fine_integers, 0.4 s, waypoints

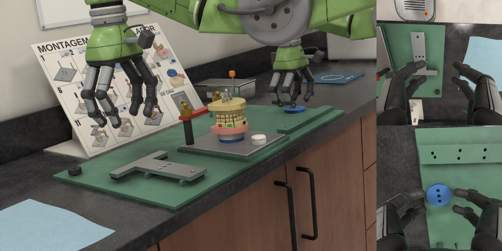R 490 -263 27, 0 0 -100, -3 100 0, 51, tips 19 -33 133, 18 34 133, -18 34 133, -18 -33 133. L 464 300 150, 0 0 -100, -3 100 0, 53, tips 18 35 146, 18 -35 147, -18 -35 147, -18 35 147. Base. Camera -194 808 327, 69 -68 -25, -72 -68 -13
49010,-26315,2669,-446,31408,-27,5071,1852,-3307,13268,1842,3364,13263,-1842,3356,13287,-1842,-3344,13277,46394,29974,14973,454,-31366,-28,5320,1836,3466,14646,1842,-3454,14695,-1842,-3509,14657,-1842,3502,14679,0,0,0

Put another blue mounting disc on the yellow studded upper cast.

48915,-26280,367,-439,31392,-40,5076,1852,-3352,13292,1842,3408,13258,-1842,3400,13285,-1842,-3386,13275,46408,29996,14948,453,-31369,-22,5336,1836,3415,14648,1842,-3425,14696,-1842,-3466,14670,-1842,3460,14680,1,-5,-3
